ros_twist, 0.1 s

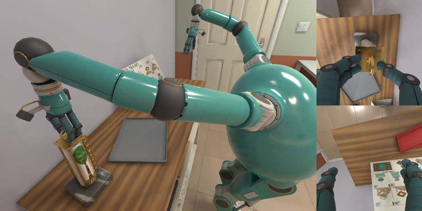R 494 -353 315, 14 0 -99, 0 100 0, 126, tips 0 -75 146, 12 74 147, -12 74 147. L 537 577 268, 11 1 -99, 99 3 11, 31, tips 0 25 145, 12 -24 147, -12 -23 146. Base. Camera 102 743 574, 45 -72 -53, -86 -50 -5

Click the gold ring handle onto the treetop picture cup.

right_twist: {linear: {x: 0.000, y: 0.000, z: 0.000}, angular: {x: 0.00, y: 0.00, z: 0.00}}
right_gripper: {position: 0.126}
right_thumb: {thumb_x: 0.000, thumb_y: 0.000, thumb_z: 0.000}
right_index: {index_x: 0.000, index_y: 0.000, index_z: 0.000}
right_middle: {middle_x: 0.000, middle_y: 0.000, middle_z: 0.000}
left_twist: {linear: {x: -0.017, y: -0.008, z: 0.149}, angular: {x: 0.00, y: 0.00, z: 0.00}}
left_gripper: {position: 0.059}
left_thumb: {thumb_x: 0.000, thumb_y: 0.000, thumb_z: 0.000}
left_index: {index_x: 0.000, index_y: 0.000, index_z: 0.000}
left_middle: {middle_x: 0.000, middle_y: 0.000, middle_z: 0.000}
cmd_vel: {linear: {x: 0.000, y: 0.000}, angular: {z: 0.00}}
